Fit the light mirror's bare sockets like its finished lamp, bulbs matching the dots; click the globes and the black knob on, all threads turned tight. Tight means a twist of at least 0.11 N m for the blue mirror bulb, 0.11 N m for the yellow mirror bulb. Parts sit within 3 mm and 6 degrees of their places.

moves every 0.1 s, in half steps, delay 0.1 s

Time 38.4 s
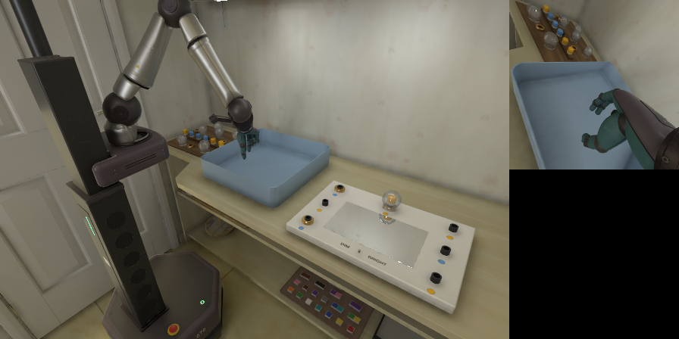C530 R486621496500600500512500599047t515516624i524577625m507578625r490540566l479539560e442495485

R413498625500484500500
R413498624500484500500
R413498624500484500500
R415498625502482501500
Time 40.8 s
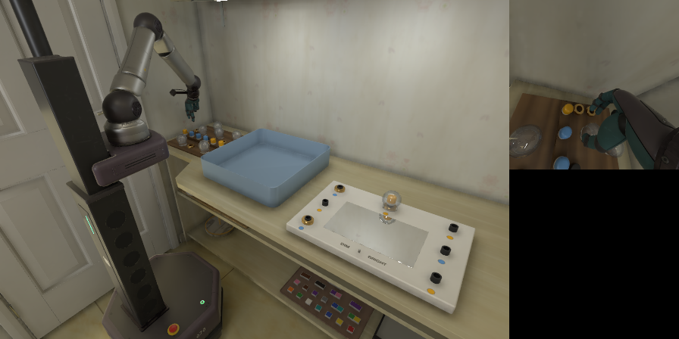C530 R406623617500600499457501590047t515516624i524577625m507578625r490540566l479539560e402509534

R464586553502488501500
R479576530503492499500
R491550511503496499500
hold
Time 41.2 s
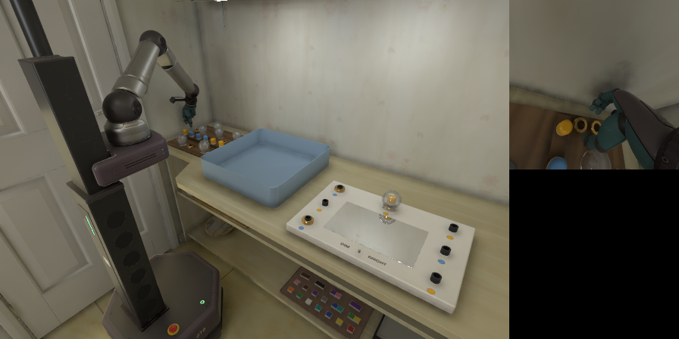C530 R399636628500600499450501587047t515516624i524577625m507578625r490540566l479539560e401523544

hold
hold
hold
hold
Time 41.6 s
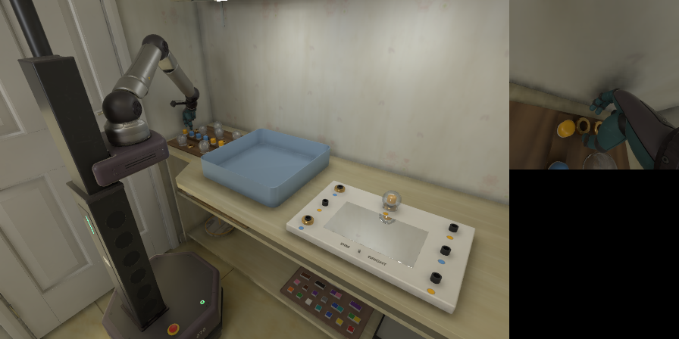C530 R398640628500600500450500586047t515516624i524577625m507578625r490540566l479539560e401526545

hold
hold
R503498495
hold
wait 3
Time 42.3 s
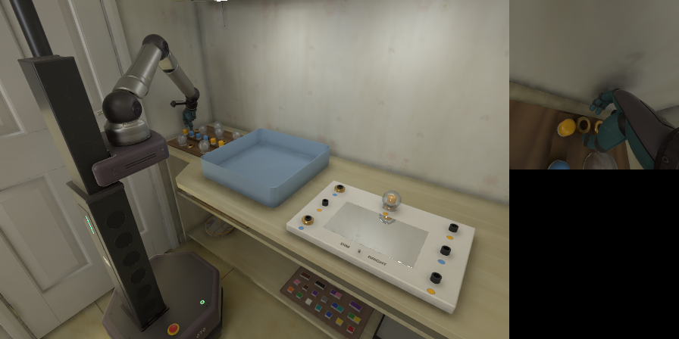C530 R399640628500600500450500586047t515516624i524577625m507578625r490540566l479539560e402525545

R499520497
R497538496
R500548496
R499542497
R500528496
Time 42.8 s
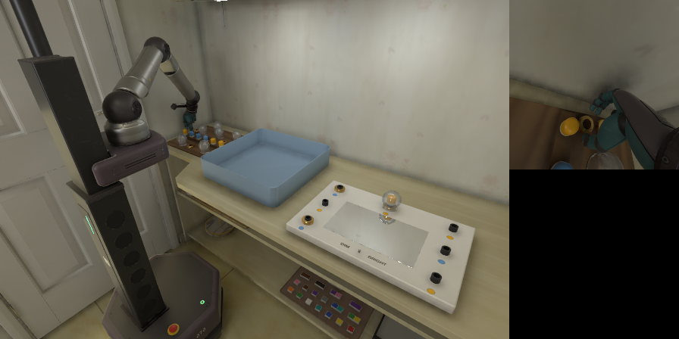C530 R399644628500600500450500586047t515516624i524577625m507578625r490540566l479539560e403529546

hold
hold
hold
hold
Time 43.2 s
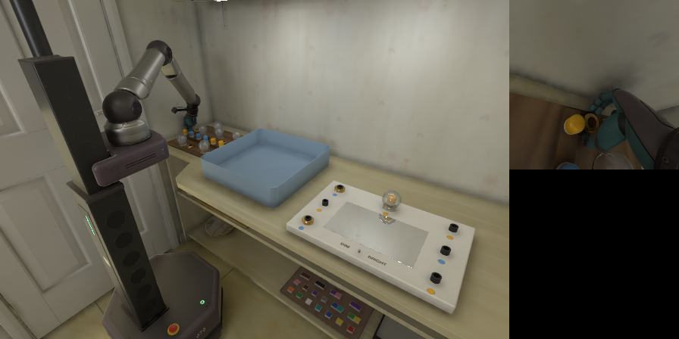C530 R399648628500600500450500586047t515516624i524577625m507578625r490540566l479539560e403531547

Rt500505500i500495500m500495500
hold
Rt500505500i500495500m500495500
Rt500504500i500495500m500495500
Rt499504500i500495500m500495500
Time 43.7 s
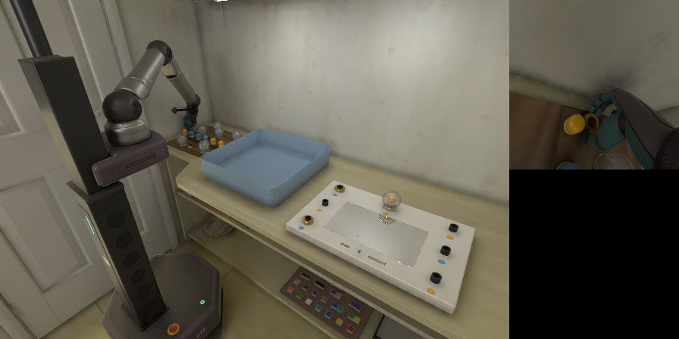C530 R399648628500600500450500586037t516520624i524572625m506573625r490540566l479539560e403531547

Rt499504500i500495500m500495500
Rt500499500i500494500m499500500
Rt501505499i499498499m500498499
Rt501512497i499497498m500495498r500501498l500501498
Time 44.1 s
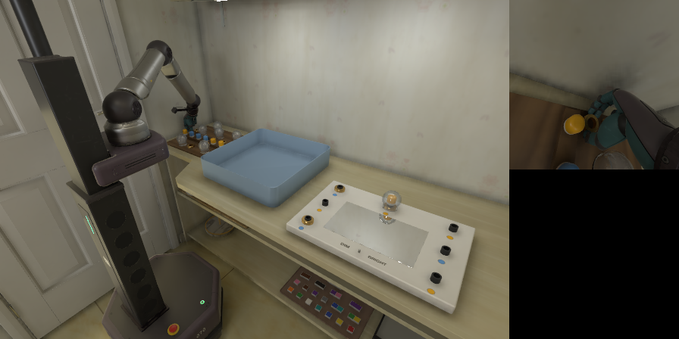C530 R399648628500600500450500586032t515521625i524567626m506569626r490540566l479539560e403531547

Rt502517496i499495498m500493498r500500497l501500497
Rt501512497i499495499m500495498r500500497l501500497
R501496498m500494498r500500497l501500497
R501486498t500511498i499494499r500500497
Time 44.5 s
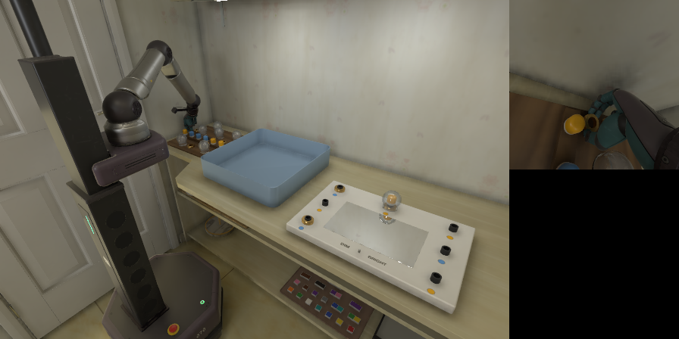C530 R399648628500600500450500586029t516524624i524568625m506569625r490540563l479539557e403531547

R501472498t500512498r500500497l500500498
R504446493500502500500m500493498r500500497l500500498
R509418484500506500500t501513497l500501498e490438472
R523398467500512500500r500501497l500501498e495414456
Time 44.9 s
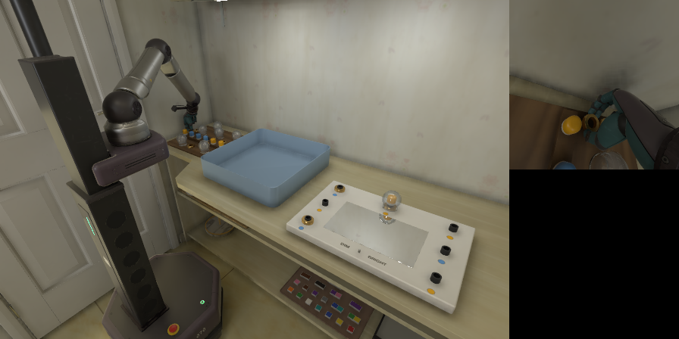C530 R399643628500600500450500587029t515524624i524567625m506569625r490540559l479539554e402526545

R541390447500516500500t501514497e504402443
R560402424500520500500l500501499
R576422407500520500500t501515496i499493498m499492497r500501499l500501499
R586446394500520500500t501516496i499493498m499491497
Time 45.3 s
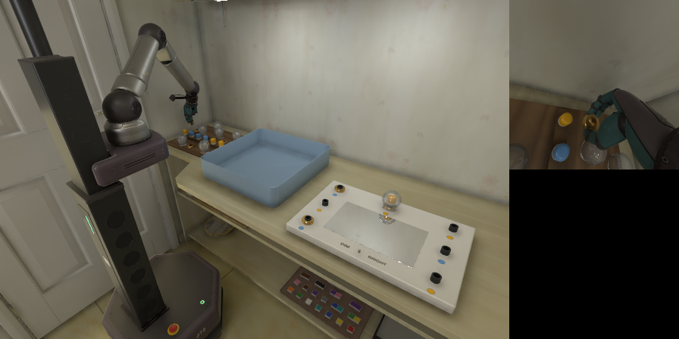C530 R404629621500600500457500590028t516524624i524567625m506569625r490541557l479541552e403514538

R590466387499520502500r499501499l500501499
R592482384499520502500r499501499
R593492382500520500500r500502499e556458435
R594496380498520499500e555464437
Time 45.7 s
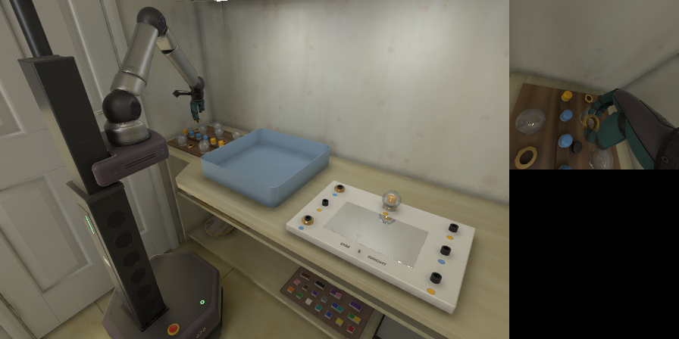C530 R418622604500600501467499594028t516525624i524567625m506569625r490542556l478542551e410502527

R595498381498520499500
R594498380500520500500
R595500381500520500500
R595500381500520500500
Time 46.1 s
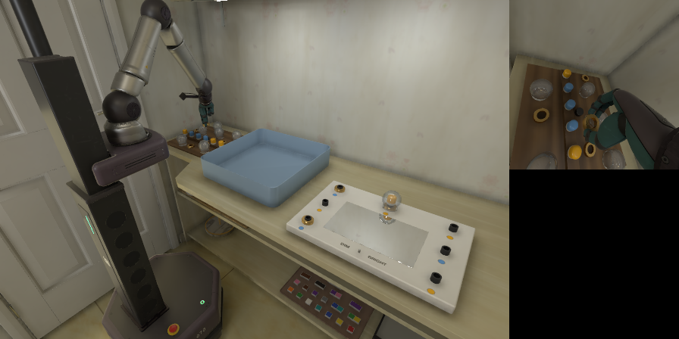C530 R435621584500600501479499598028t516525624i524567625m506569625r490543556l478542551e420496514

R595500381500520500500
R595500381499520502500
R595500381500520500500
R594498383500520500500
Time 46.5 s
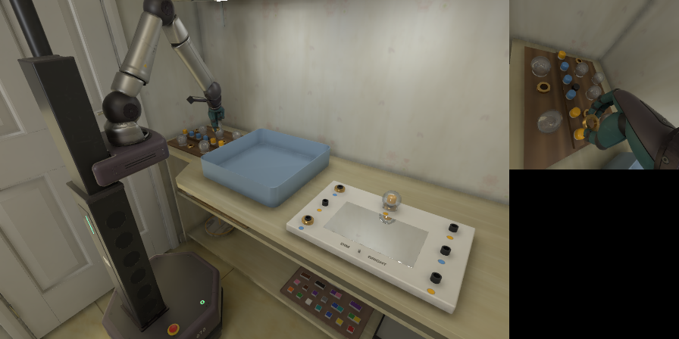C530 R448622567500600501489499599028t516525624i524567625m506569625r490543556l478542551e425494508

R593500382498520499500
R593500382498520499500t500516496
R594500380498520499500
R595500381500520500500
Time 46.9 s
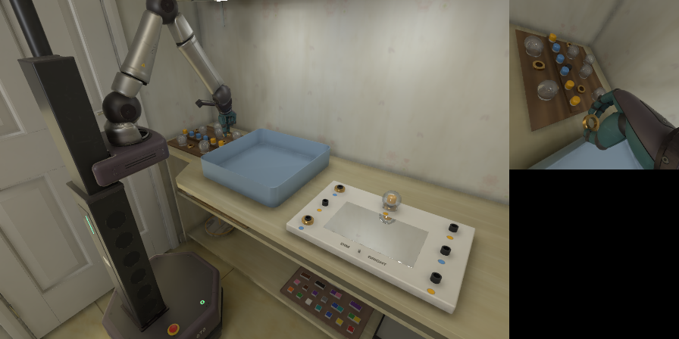C530 R464622549500600500500500600028t515525624i524567625m506569625r490543556l478542551e430493501

R594500383500522500500
R594500383499522502500
R593498382499520502500
R595498381500520500500
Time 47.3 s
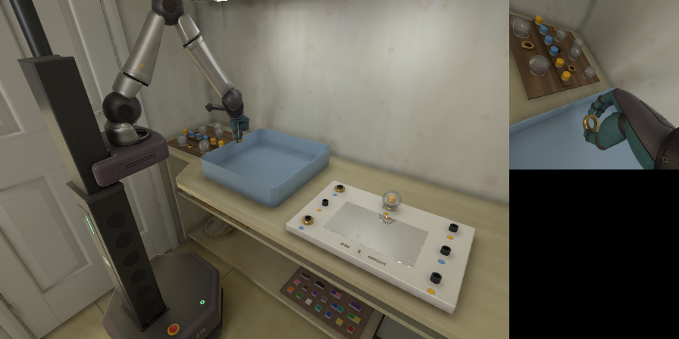C530 R479622530500600500512500599028t515525624i524567625m506569625r490543556l478542551e436494496

R594500380498520499500e547520460
R593500382498520499500
R594498383500520500500
R594498383500520500500
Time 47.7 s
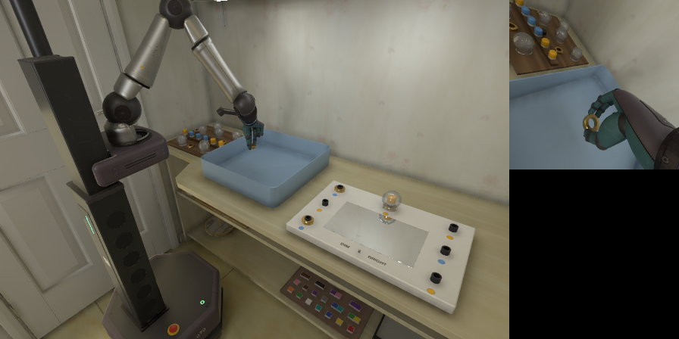C530 R494622512500600500523500597028t515525624i524567625m506569625r490543556l478542551e443497490

R594498383500520500500
R593500382498522499500
R593500382498522499500
R593500382501520498500
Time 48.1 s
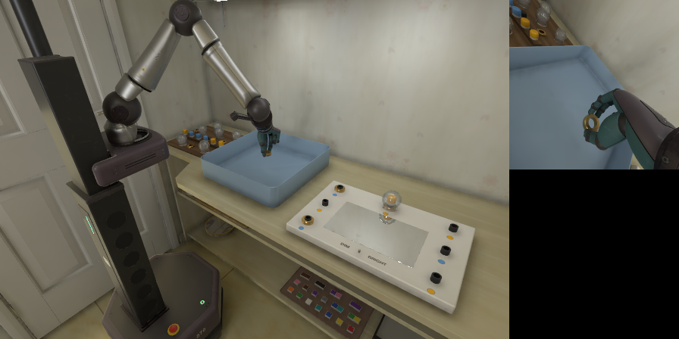C530 R511622491499600500535500594028t515525624i524567625m506569625r490543556l478542551e453504483

R592498384501520498500
R592498384501520498500
R592498384500520500500e547554444
R593500382498520499500
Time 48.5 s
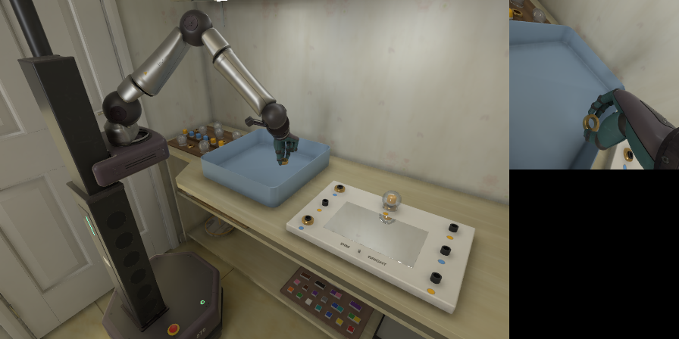C530 R524622474500600500544500590028t515525624i524567625m506569625r490543556l478542551e459510477

R592502384498520499500
R592508384498520499500
R591516386501522498500
R587532393501520498500
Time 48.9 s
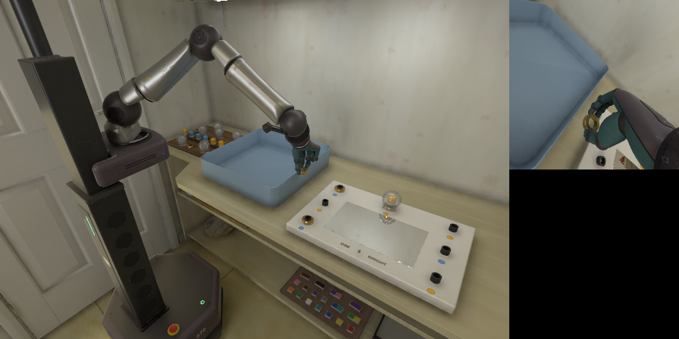C530 R540622456499600500554501584028t515525624i524567625m506569625r490543556l478542551e467520468

R578550399501520498500
R560564421498518499500
R538568448
R519556474499508497500
